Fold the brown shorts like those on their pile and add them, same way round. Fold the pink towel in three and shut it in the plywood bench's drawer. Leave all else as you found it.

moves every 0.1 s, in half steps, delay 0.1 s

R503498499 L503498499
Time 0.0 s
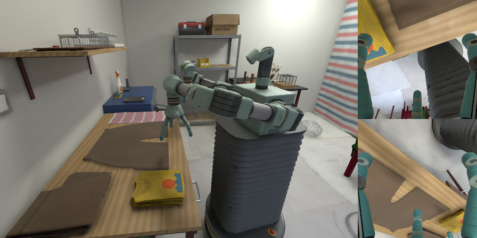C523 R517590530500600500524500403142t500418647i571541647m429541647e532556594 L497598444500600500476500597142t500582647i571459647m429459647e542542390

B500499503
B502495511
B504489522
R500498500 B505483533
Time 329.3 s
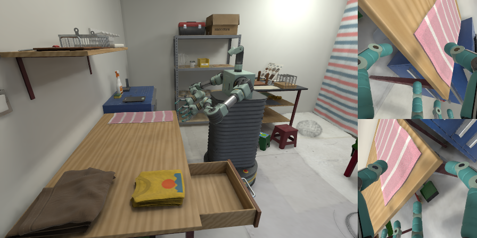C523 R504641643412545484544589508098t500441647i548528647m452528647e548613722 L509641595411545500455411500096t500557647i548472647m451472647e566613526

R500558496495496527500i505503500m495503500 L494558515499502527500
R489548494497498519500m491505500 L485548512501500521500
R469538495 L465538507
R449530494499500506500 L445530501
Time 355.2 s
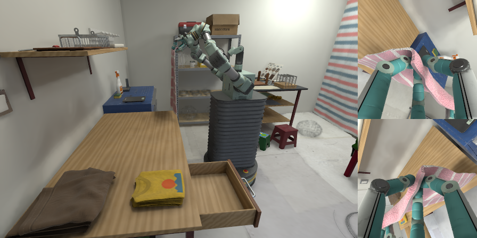C523 R495506636420558481556582513001t500488646i506504644m495504644e548518700 L499507592418557504443418503001t500516644i505499642m496500640e566518540

hold
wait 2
B500503500
B501512500
B502524500
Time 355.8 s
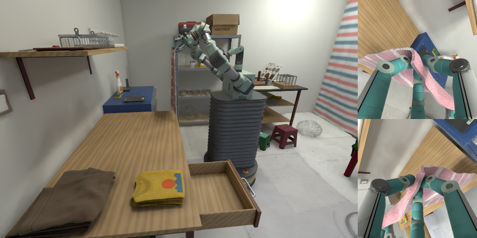C523 R495506636421558481556582513001t500488646i506504644m495504644e548518698 L499507592418557504443418503001t500516644i505499642m496500640e566518538

B502536500
B503546500
B504554500
B504560500
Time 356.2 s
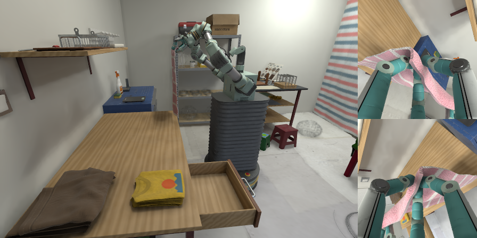C523 R495506619421558481556582513001t500488646i506504644m495504644e549518678 L499507575418557504443418503001t500516644i505499642m496500640e566519519

B504563500
B505564500
B505563501
L502498501 B504560501
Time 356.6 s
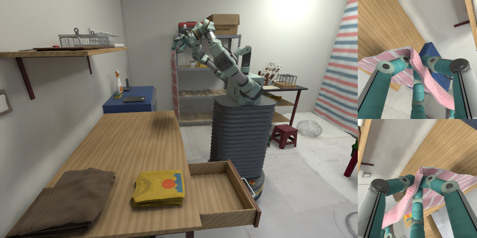C523 R495506592420557481556582513001t500488646i506504644m495504644e549518652 L499507548418557504443418503001t500516644i505499642m496500640e567518493

B503554500
B503546500
B503537500
B502526500
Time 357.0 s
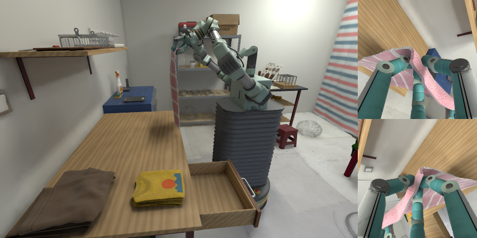C523 R496506569420558481556582514001t500488646i506504644m495504644e550518632 L500507525418557504443418503001t500516644i505499642m496500640e567518472

B501514500
hold
hold
hold
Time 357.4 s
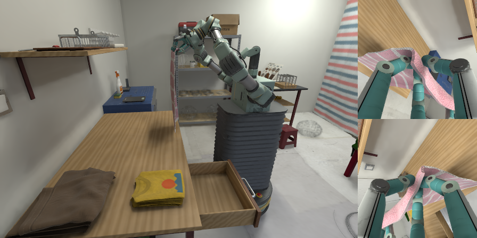C523 R496506565421558481556582513001t500488646i506504644m495504644e550518629 L500507521418557504443418503001t500516644i505499642m496500640e567518469

hold
hold
hold
hold
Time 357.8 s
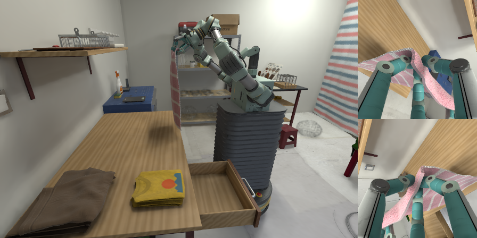C523 R496506565421558481556582513001t500488646i506504644m495504644e549518628 L500507521418557504443418503001t500516644i505499642m496500640e567518469

hold
hold
hold
hold
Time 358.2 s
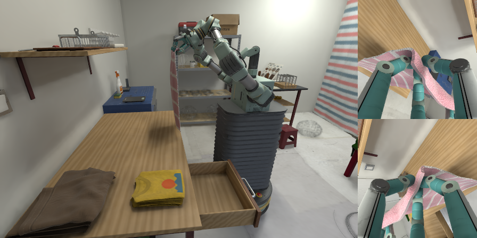C523 R496506565421558481556582513001t500488646i506504644m495504644e550518628 L500507521418557504443418503001t500516644i505499642m496500640e567518469

hold
hold
hold
hold
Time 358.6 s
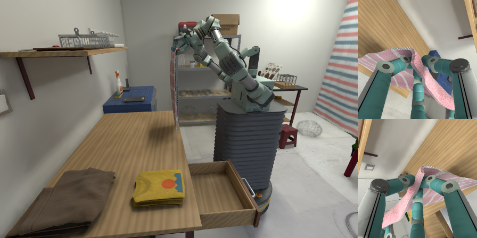C523 R496506565421558481556582513001t500488646i506504644m495504644e550518628 L500507521418557504443418503001t500516644i505499642m496500640e567518469

hold
hold
hold
hold
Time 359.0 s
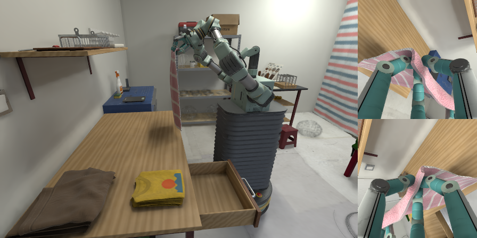C523 R496506565421558481556582513001t500488646i506504644m495504644e550518628 L500507521418557504443418503001t500516644i505499642m496500640e567518469

hold
hold
hold
hold
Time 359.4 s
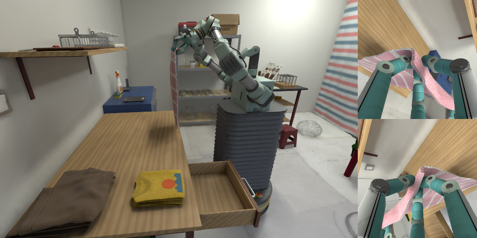C523 R496506565421558481556582513001t500488646i506504644m495504644e550518628 L500507521418557504443418503001t500516644i505499642m496500640e567518469

hold
hold
hold
hold
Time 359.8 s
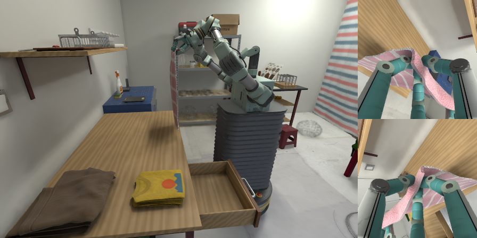C523 R496506565421558481556582513001t500488646i506504644m495504644e550518628 L500507521418557504443418503001t500516644i505499642m496500640e567518469

hold
hold
hold
hold
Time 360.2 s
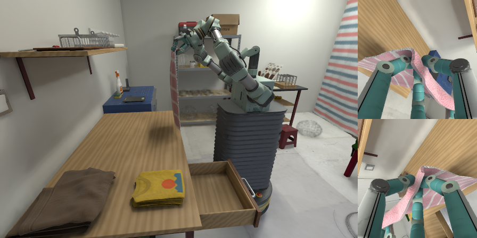C523 R496506565421558481556582513001t500488646i506504644m495504644e550518628 L500507521418557504443418503001t500516644i505499642m496500640e567518469

hold
hold
hold
hold
